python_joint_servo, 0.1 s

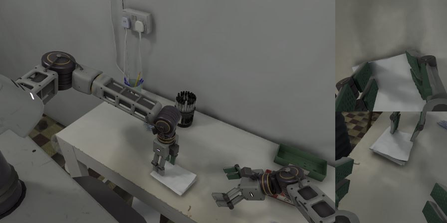R joints 95 57 -118 96 -30 57 -91, 524 -153 68, -19 77 -61, 98 20 -6, 112. L joints 91 35 -105 108 -94 77 -16, 492 71 30, -1 1 -100, 100 1 0, 58. Torso joints 312. Camera 30 -288 770, 61 47 -63, 63 -77 4
right.servo_j([1.663, 0.990, -2.055, 1.681, -0.525, 0.988, -1.595])
right.gripper.move(0.112)
left.servo_j([1.584, 0.607, -1.831, 1.883, -1.642, 1.337, -0.279])
left.gripper.move(0.058)
torso.move(0.312)

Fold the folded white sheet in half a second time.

left.servo_j([1.569, 0.604, -1.839, 1.874, -1.659, 1.322, -0.281])
